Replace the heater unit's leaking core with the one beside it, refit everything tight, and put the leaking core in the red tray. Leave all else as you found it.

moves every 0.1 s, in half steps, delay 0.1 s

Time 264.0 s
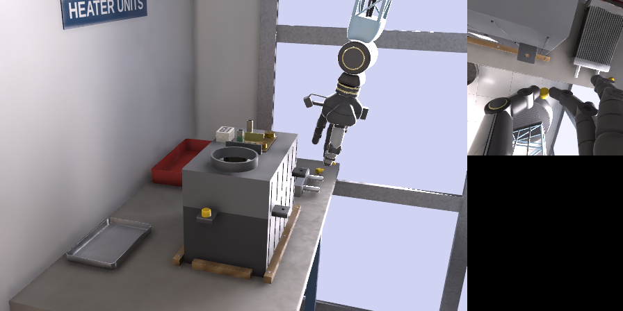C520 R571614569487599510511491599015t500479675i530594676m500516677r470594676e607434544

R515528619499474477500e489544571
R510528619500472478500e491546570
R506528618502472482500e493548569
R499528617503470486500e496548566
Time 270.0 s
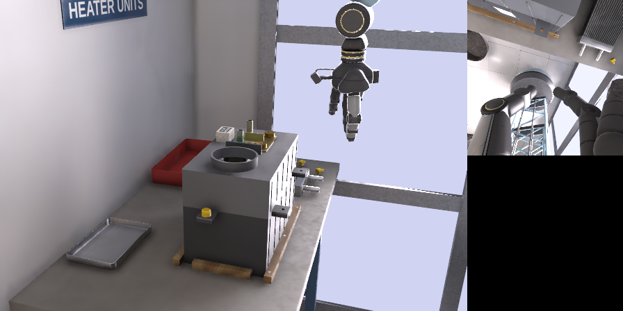C520 R581591556506600502511497599031t500472676i530622659m500526678r470624657e622418532

R513456387499526503500
R512456388497528503500
R513458387497528503500e552468441
R514458389499528503500e554470442
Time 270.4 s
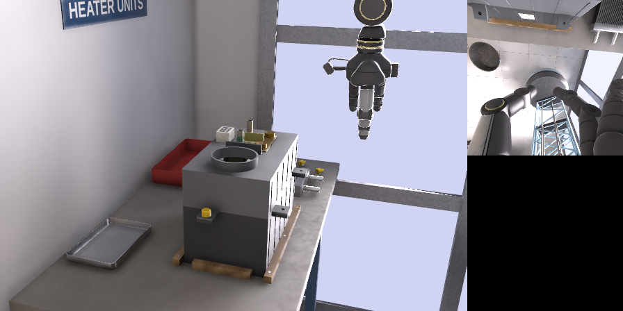C520 R584582533504600501529498596031t500472676i530622659m500526678r470624657e632410517

R514460389499526503500e553474449
R512462390499526503500e553476453
R513466392499526503500
R515472397499524503500
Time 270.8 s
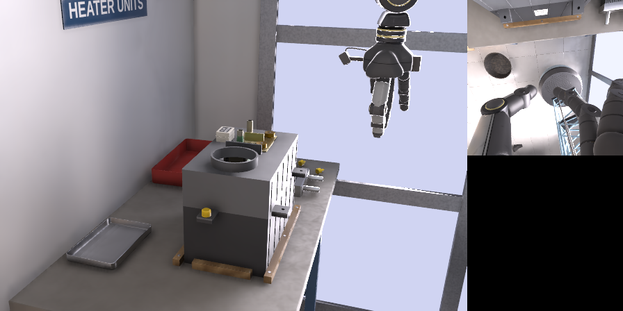C520 R586574511502600500547499588031t500472676i530622659m500526678r470624657e643405505

R511484418499518503500
R507498448501512502500
R502504478500506500500
hold
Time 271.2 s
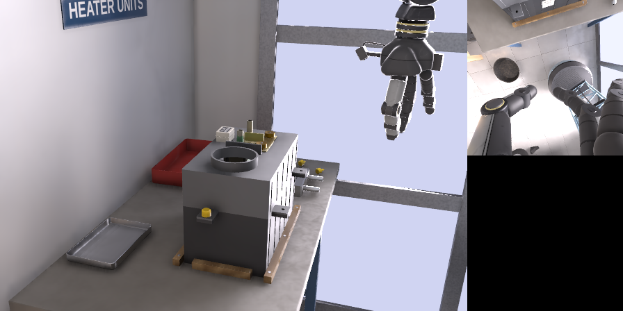C520 R589570494500600501559500581031t500472676i530622659m500526678r470624657e649403497

R500500500
hold
hold
B502500497
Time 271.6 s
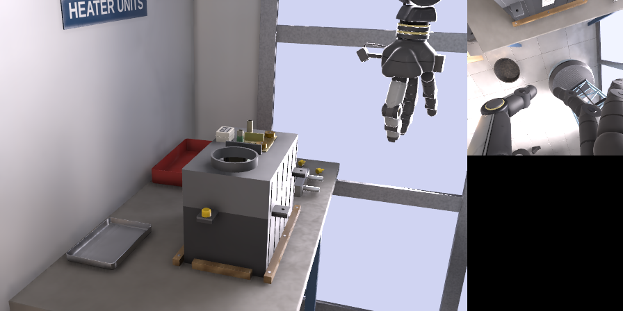C520 R589571493500600500560500580031t500472676i530622659m500526678r470624657e649403497

B510500488
B521500474
B533499458
R495502504 B543498445
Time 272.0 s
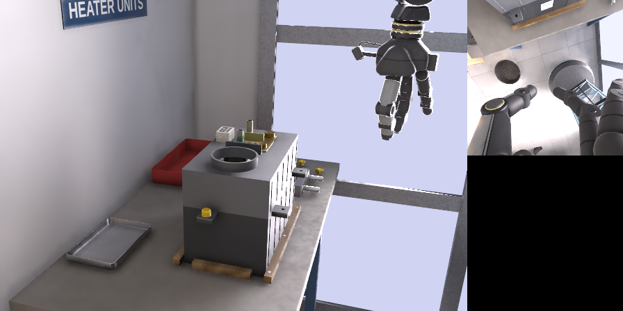C520 R585571497500600500562500579031t500472676i530622659m500526678r470624657e645403498

B551497435
B556497431
R498500501 B558496428
B558496428
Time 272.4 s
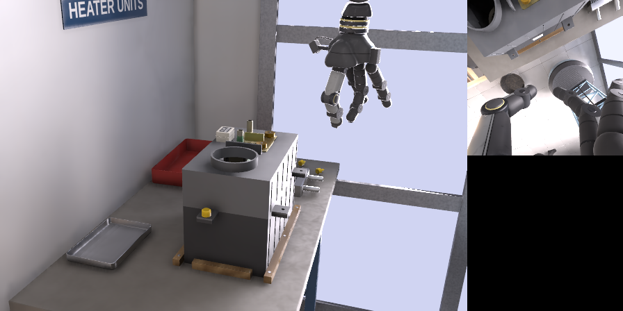C520 R563571518500600500574500567031t500472676i530622659m500526678r470624657e623403509

B554496432
B547497442
B538498453
B528499467
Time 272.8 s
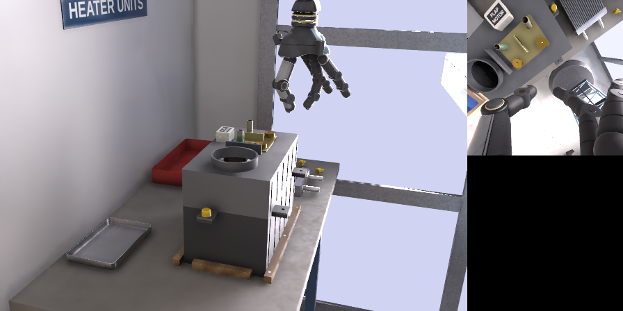C520 R543571546501600500586500551031t500472676i530622659m500526678r470624657e600403526

B516499481
R503498497
R502498495
hold
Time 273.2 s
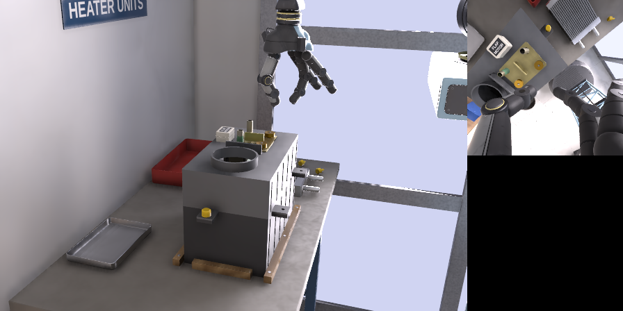C520 R537571556501600500589500546031t500472676i530622659m500526678r470624657e593403532

hold
hold
hold
hold
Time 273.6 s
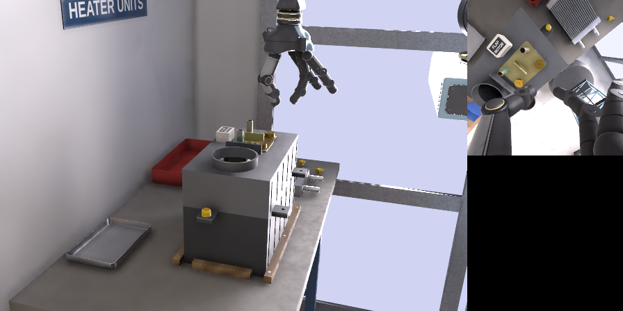C520 R537571556500600500589500546031t500472676i530622659m500526678r470624657e593403532

hold
R497488503500504500500t500502500i500503497m500498500 B500500500
R493482509500510500500t500506500m500495500
R477498524500532500500t500509500m500492500
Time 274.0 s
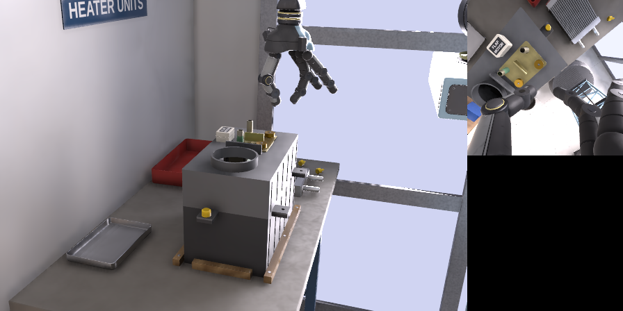C520 R537570556500600500589500545030t500472676i530622659m500526678r470624657e594403532

R463528538500548500500t500501500i500503497m500499500
R465560536500544500500t500504499i500502498m500494498r500498501
R477576522501528502500t500502500i500503497m500498500r500501500
R493566509501514502500t500505500m500496500r500501499
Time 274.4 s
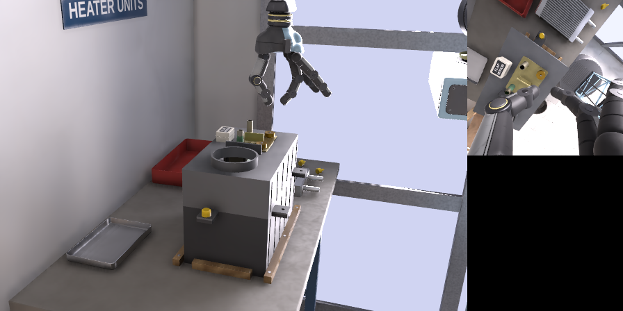C520 R532574562501600500598499521020t500477676i530621660m500520678r470624658e585407532

R497544503t500504500m500497501
R501520502t500502499m500498499
Rt500506498i500501499m500491497r500496504
R502500499t500499500i500504496m500500501r500500501
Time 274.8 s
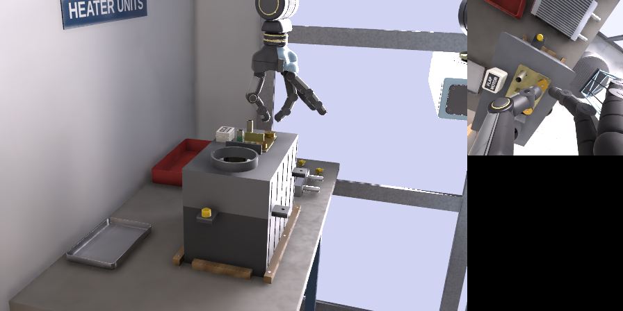C520 R530584563500600500599500514011t500482676i530621661m500516678r470625657e576413534

Rt500503499i500503497m500495499r500498502
Rt500499501i500505495m500503501r500501499
R499506496t500501500i500505496m500497499
R496518491t500505498i500502498m500492497r500499500
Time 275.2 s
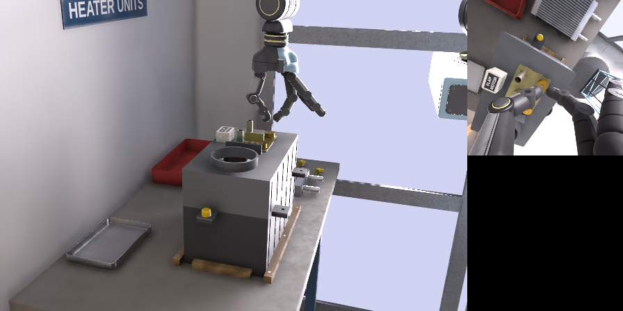C520 R531584563500600500599500514005t500484675i530619662m500512677r470622660e577413534

R493530488t500499500i500505495m500501500r500503497
R494536490t500499501m500504502r500505496
R496528495i500505496r500505496
Rr500504496
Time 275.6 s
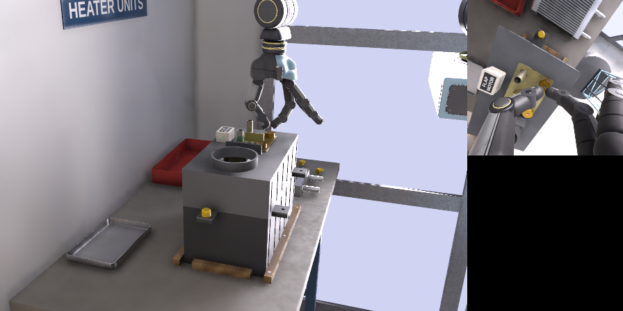C520 R529589561500600500599500514004t500484675i530619662m500511677r470621661e572416534

Ri500505496
Ri500504496m500502501r500502498
Ri500502498r500504496
R500504500500492500500
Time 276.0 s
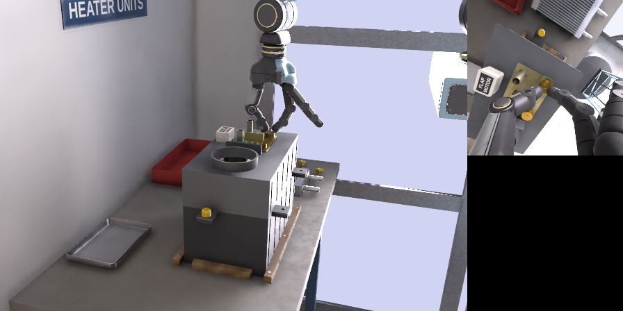C520 R529591561500600500599500515007t500483676i530623658m500513677r470622660e571417535

R501510502500452500500
R499516503500406500500m500503501
R497516503500378500500m500504502r500503498e504504565
R495514504500370500500t500501500m500503502
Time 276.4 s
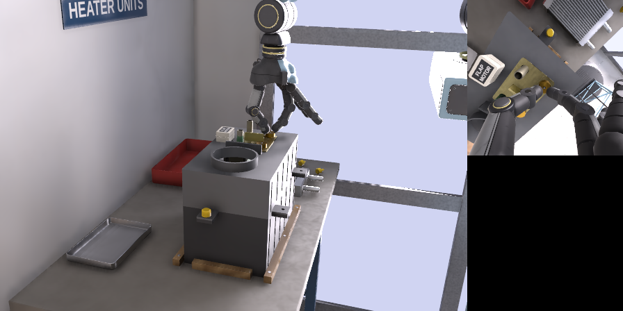C520 R530591561501600500590499544006t500483676i530624657m500512676r470622659e571417538

R494514502500370500500t500505499i500497503m500496500r500500499
R494514502498372501500t500509497i500493506m500489497r500493505
R494514502498372501500t500510496i500493506m500486495r500492506
R497512503499372498500i500492506r500492506
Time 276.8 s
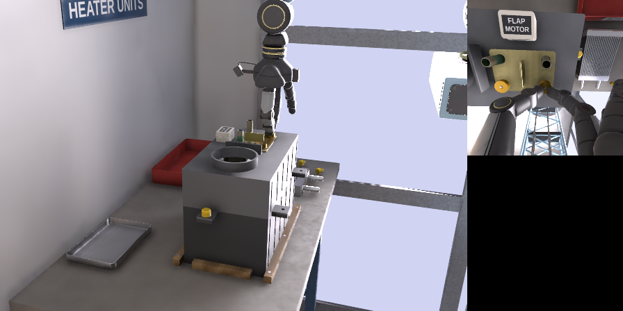C520 R530591561500600501522499598002t500486675i530622659m500511675r470621659e574417550

R499506503500372500500t500506498i500492506m500492498r500492506e512508562
R499498503500388500500t500505499i500492506m500494499r500492505
R501492504500470500500t500502500i500492505m500499500r500492505
R503490503500562500500i500492505m500499499r500492505
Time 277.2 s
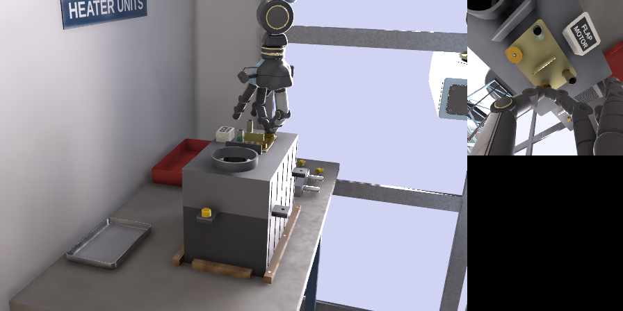C520 R529591561500600500440500580000t500488674i530612667m500507675r470611667e577417561

R499492498501616502500t500496501i500512490m500507503r500515489
R500496500501626502500i500515489r500517488
R501498502500628500500i500515488r500515489e488496449
R502498499500628500500i500508494
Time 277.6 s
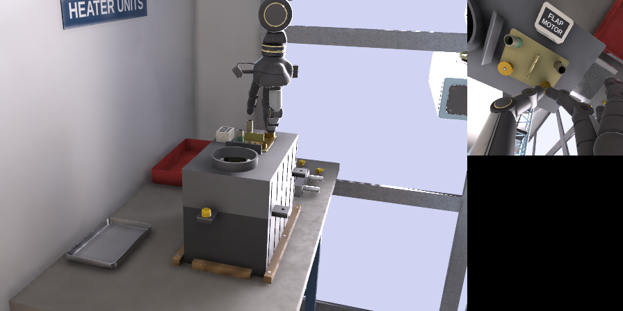C520 R529590561500600500496500600003t500485675i530617663m500512677r470618662e576416553

R501500497501626502500r500502498
R501502497501626502500
R502504499500626500500
R500508500500610500500e481508458
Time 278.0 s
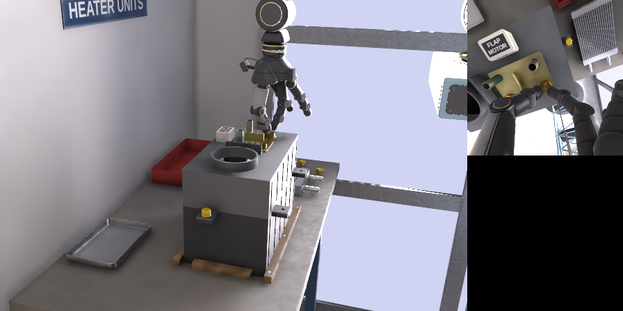C520 R529590561500600500576500565007t500484675i530625657m500514678r470624657e574416543

R500512500500526500500r500501500
R500512500502434499500
R499512503500380500500m500501501
R496512501500370500500
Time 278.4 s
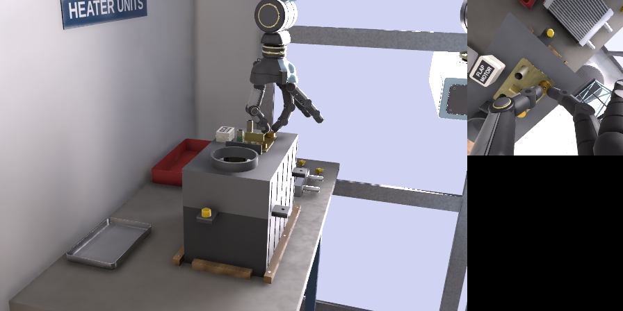C520 R530591561500600500590500544006t500484675i530625657m500513676r470626656e572417540

R494510502500368500500m500503503
R494510500500368500500e509508565
R495512498498368501500t500499501m500504504
R496510500497368499500
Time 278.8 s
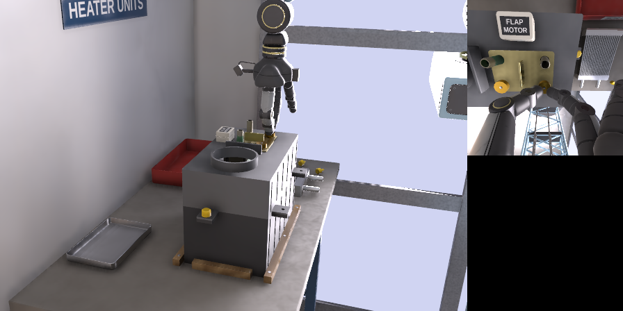C520 R530591561501600501523499597006t500484675i530625657m500513676r470625657e574416550

R495506498497368499500m500504504
R497502497497386499500m500505504
R499498496498468501500
R499496498498560501500m500505503
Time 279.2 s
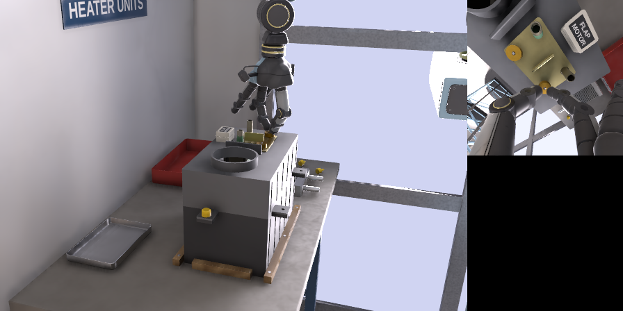C520 R529591561500600501441500581007t500483676i530625657m500513678r470625657e578417561

R499496498498614501500m500505502
R500498500499626503500m500505501e489496455
R501500502501626502500m500501500
R500500500500626500500m500498498
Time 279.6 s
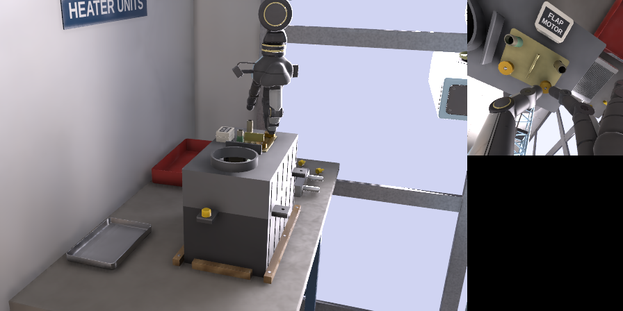C520 R529590561500600500497500600012t500483676i530625657m500518680r470625657e577416554

R499500496500626500500m500497498
R499500498500626500500m500497498
R502504499500626500500e484506448
R502508499501610502500
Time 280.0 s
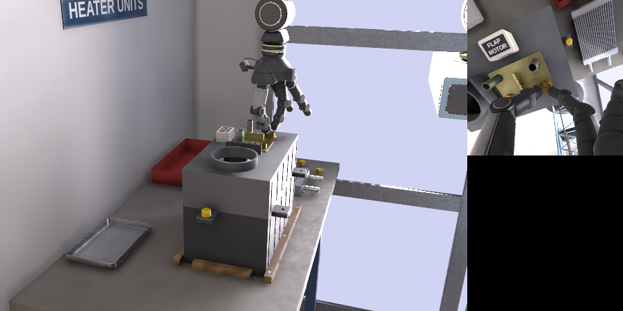C520 R529590561500600499576500565010t500483676i530625657m500515678r470625657e574416543

R500512500502526499500
R500512500502434499500
R499510503500382500500e505502556
R499508503500370500500t500501499e511502565
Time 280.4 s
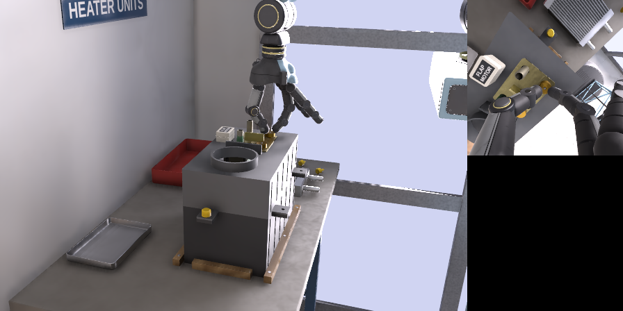C520 R530591561500600500590499544009t500483676i530625657m500515677r470625657e572417540

R496508501500368500500m500500501e511504565
R496508501500368500500e511506560
R496508501499370498500m500499502e509508561
R496508500499370498500
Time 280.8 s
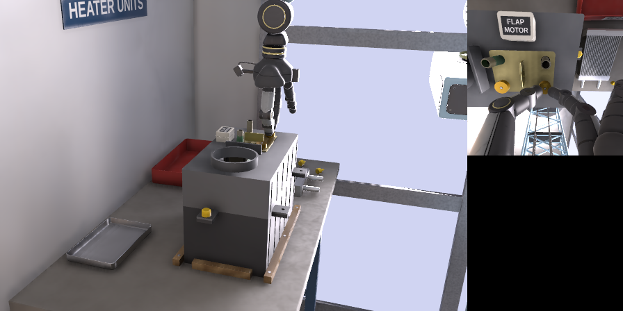C520 R530591561500600501522499597009t500483676i530625657m500515677r470625657e575416551

R495504498497368499500
R497500497498384501500
R497496499498468501500t500501500
R499492498498560501500
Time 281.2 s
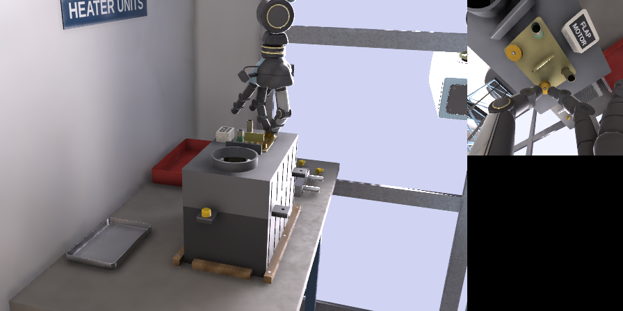C520 R529591561500600501441500580008t500483676i530625657m500515678r470625657e578417561

R499494498498614501500
R500496500499626503500m500499499e490494452
R502498499501628502500
R502500499500626500500
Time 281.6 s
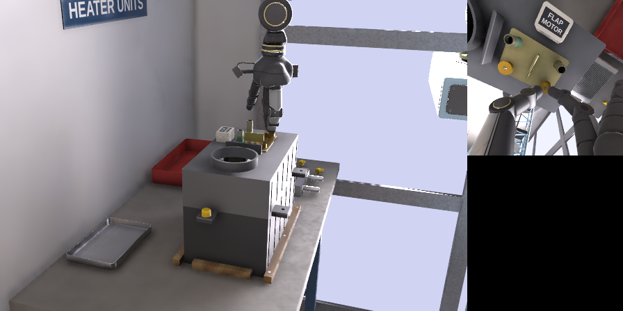C520 R529590561500600500497500600008t500484676i530625657m500515679r470625657e577416554

R501500497500626500500e486500449
R500500500500626500500
R500504500501626502500
R499508498501610502500
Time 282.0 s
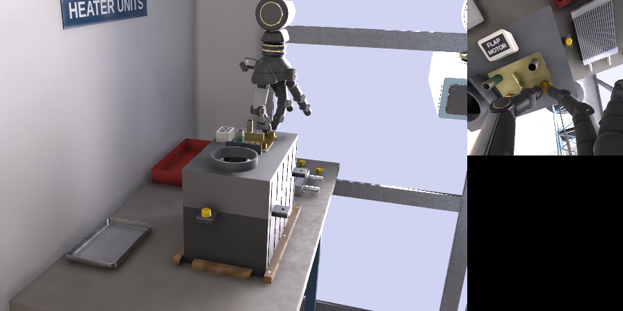C520 R529590561500600500576500565007t500484676i530625657m500514678r470625657e574415544

R499512498502526499500
R500514500501434497500
R501514502499380498500e504506559
R496512501500370500500m500503501e510504569
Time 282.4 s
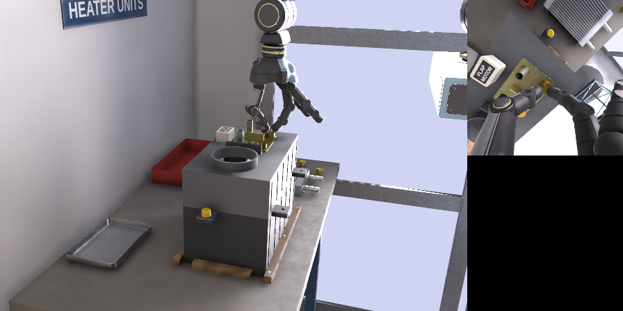C520 R530591561501600500590499544006t500484676i530625657m500513677r470625657e572416540

R496512501498368501500t500499500m500503502e511506567
R496510500498368501500m500504503e508508564
R496510500498368501500t500499501e508508564
R496510500500368500500m500504504e508510564
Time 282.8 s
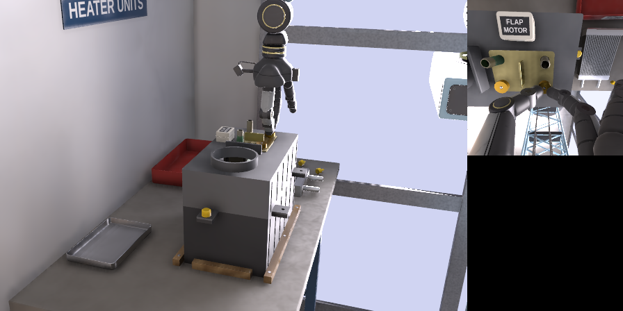C520 R530591561501600500523499597006t500484675i530625657m500513676r470625657e575416551

R495506498500368500500e512510564
R497502497497378499500m500505504
R497502497497418499500m500505504
Rm500505504
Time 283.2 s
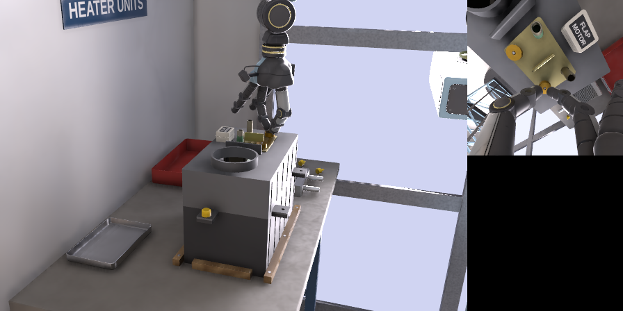C520 R529590561500600501440499580007t500483676i530625657m500513677r470625657e578417562

hold
Rm500506503
hold
R498504501498524501500m500507502
